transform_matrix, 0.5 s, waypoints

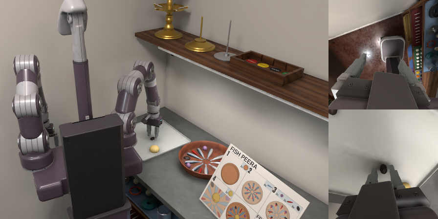R 327 -467 33, -1 0 -100, -76 -65 0, 37. L 293 128 136, -1 0 -100, -26 -97 0, 94. Base. Camera -1173 246 1118, 78 -40 -48, -45 -89 3
right matrix: 0.646 -0.763 -0.005 0.327 -0.763 -0.646 0.003 -0.467 -0.006 0.002 -1.000 0.033; gripper: 0.037
left matrix: 0.965 -0.262 -0.006 0.293 -0.262 -0.965 -0.001 0.128 -0.006 0.003 -1.000 0.136; gripper: 0.094
base: 0.000 0.000 0.000

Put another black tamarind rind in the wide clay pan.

right matrix: 0.649 -0.761 -0.002 0.327 -0.761 -0.649 0.003 -0.467 -0.003 -0.001 -1.000 0.016
left matrix: 0.965 -0.262 -0.006 0.293 -0.262 -0.965 -0.001 0.128 -0.006 0.002 -1.000 0.136
